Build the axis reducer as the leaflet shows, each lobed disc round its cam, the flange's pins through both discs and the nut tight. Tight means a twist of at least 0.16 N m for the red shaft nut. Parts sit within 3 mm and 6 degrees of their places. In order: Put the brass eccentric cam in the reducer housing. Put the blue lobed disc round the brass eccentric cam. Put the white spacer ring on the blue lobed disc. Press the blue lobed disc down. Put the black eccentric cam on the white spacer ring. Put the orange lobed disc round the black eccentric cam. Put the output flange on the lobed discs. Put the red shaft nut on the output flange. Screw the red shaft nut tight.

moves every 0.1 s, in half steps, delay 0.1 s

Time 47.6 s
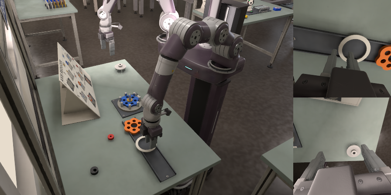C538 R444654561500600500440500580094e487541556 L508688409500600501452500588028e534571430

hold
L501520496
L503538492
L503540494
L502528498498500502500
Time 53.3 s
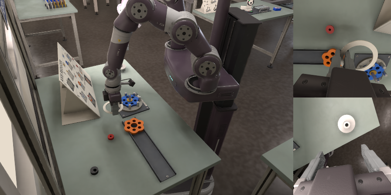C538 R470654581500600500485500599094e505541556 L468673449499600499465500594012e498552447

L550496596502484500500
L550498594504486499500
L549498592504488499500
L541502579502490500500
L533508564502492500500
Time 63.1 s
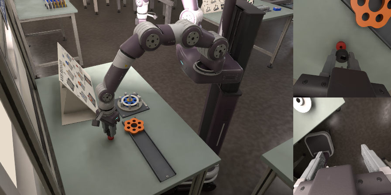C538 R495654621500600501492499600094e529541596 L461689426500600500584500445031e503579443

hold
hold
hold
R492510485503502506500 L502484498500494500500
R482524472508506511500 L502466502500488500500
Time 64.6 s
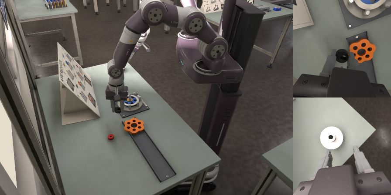C538 R470683588450585513517495599055e508566578 L470677456499600499600501501031e508560463

R489512479 L531496595502464500500
R499502492 L532496597500464500500
L531498595500466500500
L529502591502468500500
L524502571502476500500
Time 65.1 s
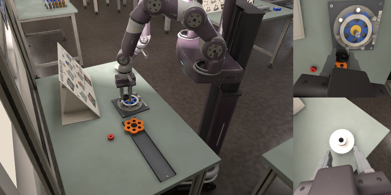C538 R467685584444582510518500598055e507569576 L479677484499600499593501537031e510557480

L517502546502480500500
L509500523502456500500
L503500508502426500500
L502498500502412500500
L502498498500408500500
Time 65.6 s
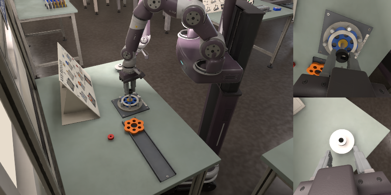C538 R467685584444582510518500598055e507569577 L480677490500600500569500573031e511558484

L502498500500406502500
L502498500500408502500
L502498500500408500500
L502498500500408500500
L500498500500408500500
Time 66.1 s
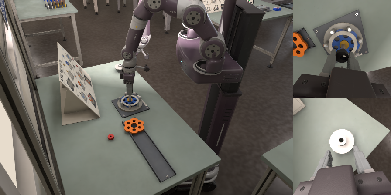C538 R467685584444582510518500598055e507569577 L481677490500600500488500599031e511558485

L500498498502412502500
L502498498500446502500
L504498499500482500500
hold
L502498500500500500500
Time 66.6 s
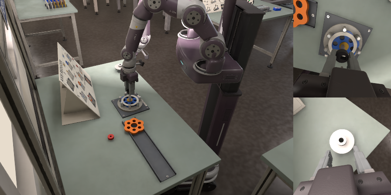C538 R467685584444582510518500598055e507569577 L480677490499600500442500581031e511558484

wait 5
R504496499
hold
hold
hold
L504506497500498502500
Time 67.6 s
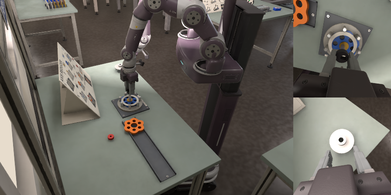C538 R467685584444582510518500598055e507569577 L480677490499600500442500581031e511558484

L503514495
L504520497
L504522499
L504528499
L502530498
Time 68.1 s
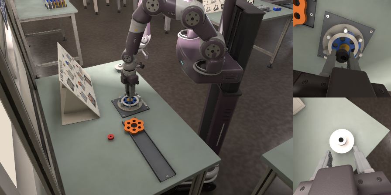C538 R467685584444582510518500598055e507569577 L481682490499600500441500581031e509562485

L502532498
L502530498
L502524498
L502514498
L502506498
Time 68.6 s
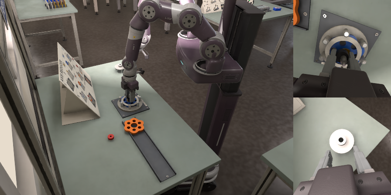C538 R467685584444582510518500598055e507569577 L481691490499600500441499581031e506568485

hold
hold
R500498498 L502500498500500500513
L502496498
L502480498
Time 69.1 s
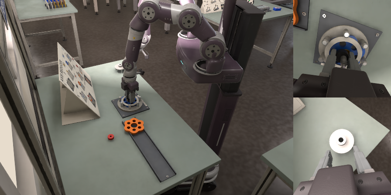C538 R467685584444582510518500598055e507569577 L481691490499600500441499581044e506568485

L502460500500502502500
L502444500501510506500
L499436494502520512500
L502444473500526516500
L505460451499526520500
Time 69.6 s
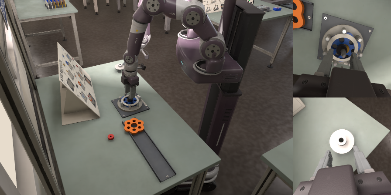C538 R467685584444582510518500598055e507569577 L480678489492600501450495586044e513556482

L508480440497522521500
L509498438495518519500
L509510436495518521509
L510518428495520523500
L511522420494522527500
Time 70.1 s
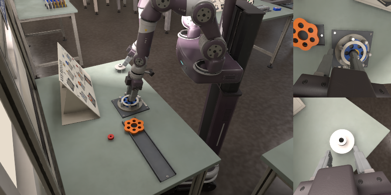C538 R467685584444582510518500598055e507569577 L483677471471596502472490595053e518555470

L513528419492522529500
L511530422490520530500
L511530424486518528500
L510526430484516527500
L508520444487512520500
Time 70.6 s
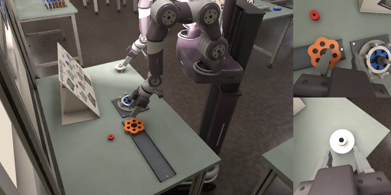C538 R467685584444582510518500598055e507569577 L485684452450587501492494599053e519567451

L507514463490508514500
L503506481
hold
hold
hold
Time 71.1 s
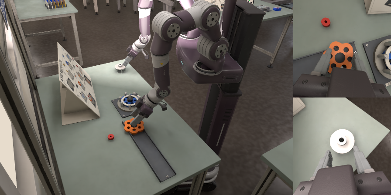C538 R467685584444582510518500598055e507569577 L486687445443582499497499600053e520571446

hold
L502516498498498502500
L499532496498496502500
L500532498
L500524498
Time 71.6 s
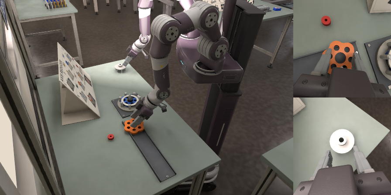C538 R467685584444582510518500598055e507569577 L485692445442582497495500600053e518576445

L502512500
L504504501500500500508
L502502500
hold
hold
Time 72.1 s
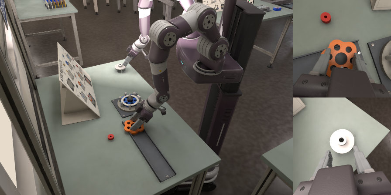C538 R467685584444582510518500598055e507569577 L485694445442581497495500600056e518578445

L502500500
L502488500
L502476500
L502480502
hold
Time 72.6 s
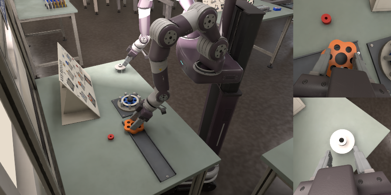C538 R467685584444582510518500598055e507569577 L485691445442582497495500600056e519575446

hold
L500498500
hold
hold
hold
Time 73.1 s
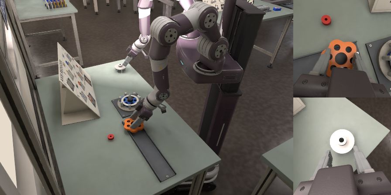C538 R467685584444582510518500598055e507569577 L485691445442582497495500600056e518575446

L502496502
hold
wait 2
L502482500500496500500
L502464502500490498500
L500444512501480494500
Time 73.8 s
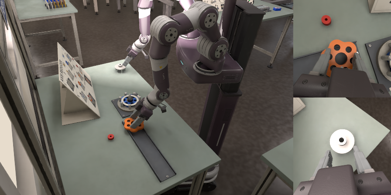C538 R467685584444582510518500598055e507569576 L485688445443582496493500600056e519571448

L496434531503472492500
L492442560501472492500
L489454582499474494500
L487464595497476496500
L485472597498478500500
